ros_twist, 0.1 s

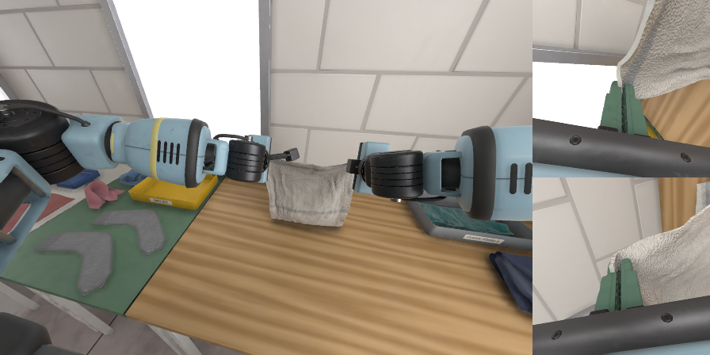R 636 -138 1149, 90 0 -44, -44 0 -90, 3. L 632 118 1146, 90 0 -44, -44 1 -90, 2. Base. Head 12 34. Camera 165 19 1397, 81 17 -56, 21 -98 0

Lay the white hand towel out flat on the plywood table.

right_twist: {linear: {x: 0.000, y: 0.000, z: 0.000}, angular: {x: 0.00, y: 0.00, z: 0.00}}
right_gripper: {position: 0.000}
left_twist: {linear: {x: 0.000, y: 0.000, z: 0.000}, angular: {x: 0.00, y: 0.00, z: 0.00}}
left_gripper: {position: 0.000}
cmd_vel: {linear: {x: 0.000, y: 0.000}, angular: {z: 0.00}}
head: {pan: 0.00, tilt: 0.00}
